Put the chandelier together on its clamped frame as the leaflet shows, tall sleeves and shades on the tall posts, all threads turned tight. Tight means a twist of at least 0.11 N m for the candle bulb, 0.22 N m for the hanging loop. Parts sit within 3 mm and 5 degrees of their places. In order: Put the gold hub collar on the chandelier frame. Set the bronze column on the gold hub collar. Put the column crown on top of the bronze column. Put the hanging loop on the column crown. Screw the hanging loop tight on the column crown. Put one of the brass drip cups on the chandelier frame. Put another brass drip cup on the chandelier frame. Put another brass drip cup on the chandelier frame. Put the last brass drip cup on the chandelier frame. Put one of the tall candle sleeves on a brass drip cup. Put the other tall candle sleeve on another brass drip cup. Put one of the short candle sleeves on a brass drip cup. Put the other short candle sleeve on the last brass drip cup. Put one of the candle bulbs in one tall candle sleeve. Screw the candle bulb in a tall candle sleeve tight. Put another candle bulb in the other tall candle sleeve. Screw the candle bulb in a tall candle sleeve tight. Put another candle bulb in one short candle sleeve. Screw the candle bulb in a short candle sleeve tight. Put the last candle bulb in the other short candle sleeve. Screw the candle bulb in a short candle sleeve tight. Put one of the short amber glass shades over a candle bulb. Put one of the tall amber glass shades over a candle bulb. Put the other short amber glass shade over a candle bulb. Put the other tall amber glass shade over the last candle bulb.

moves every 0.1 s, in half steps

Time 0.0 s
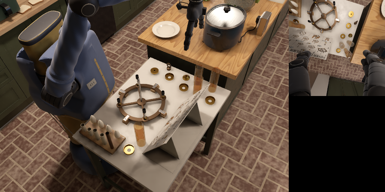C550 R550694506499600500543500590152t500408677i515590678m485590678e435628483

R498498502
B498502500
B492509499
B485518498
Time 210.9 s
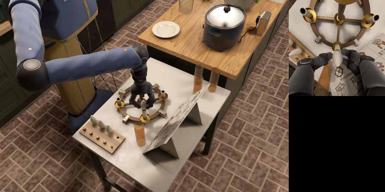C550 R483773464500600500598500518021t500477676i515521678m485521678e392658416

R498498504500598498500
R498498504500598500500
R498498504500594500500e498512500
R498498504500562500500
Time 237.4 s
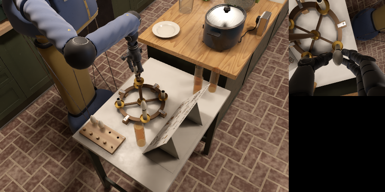C550 R473772530501600500449501586021t500478676i515522677m485521678e432653437

R498500502500596500500e494514494
R498500502500596500500e500496500
R498500502500596498500e506472504
R498500504500594498500e504482502
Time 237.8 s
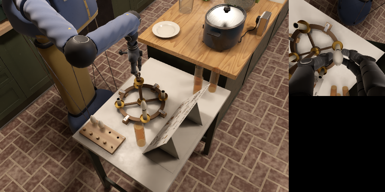C550 R473772530501600499524501597021t500478676i515522678m485521678e433651438

R498500504500596500500
R498500502502598500500e492516495
R498500502502598500500
R498500504500596500500e494516494
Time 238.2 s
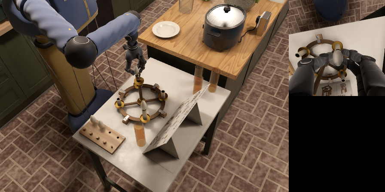C550 R473772530500600499581500558021t500478676i515522677m485521678e433652438

R498500504500596500500
R500500504500594498500e491514493
R500500504500592498500e500484498
R500500504500566500500e506468502
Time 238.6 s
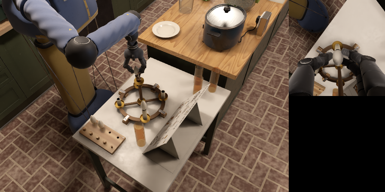C550 R472772530500600499600500495021t500478676i515522677m485521678e433653438

R500500502500530500500
R500498502
hold
Rt500508498i500495499m500495499
R500498502500496500500t500503499i500498499m500498499e496492496
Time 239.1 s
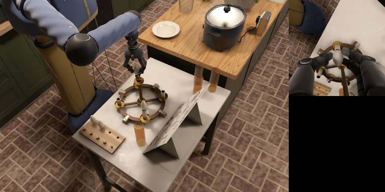C550 R472772530500600499599500488021t500478676i515522678m485521678e434650439

R500498502500490500500t500499500i500501500m500501500e500476500
R500496502500466500500t500498500i500502500m500502500e507454508
R500496500500438500500t500497500i500503500m500503500
R500498502500420500500t500497500i500504500m500504500e500476502
